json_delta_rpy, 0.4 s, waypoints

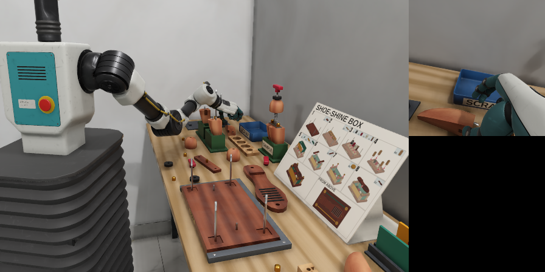R 687 -466 86, 47 -6 -88, 19 -97 17, 50, tips 15 14 125, 24 79 125, 7 80 125, -10 40 66, -21 39 60. Base. Camera -861 -596 536, 93 16 -33, 16 -99 -1

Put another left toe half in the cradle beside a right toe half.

{"arm": {"position": {"x": 7.9, "y": -4.7, "z": -6.1}, "rotation": {"roll": 4.1, "pitch": -2.1, "yaw": -2.1}, "thumb": {"thumb_x": 0.3, "thumb_y": 0.0, "thumb_z": -0.1}, "index": {"index_x": -0.7, "index_y": 0.8, "index_z": 0.2}, "middle": {"middle_x": -0.1, "middle_y": 0.0, "middle_z": -0.5}, "ring": {"ring_x": -0.1, "ring_y": 0.0, "ring_z": 0.1}, "little": {"little_x": 0.3, "little_y": 0.0, "little_z": 0.1}}, "base": {"forward": 0.2, "left": 0.2, "turn_left": 0.0}}
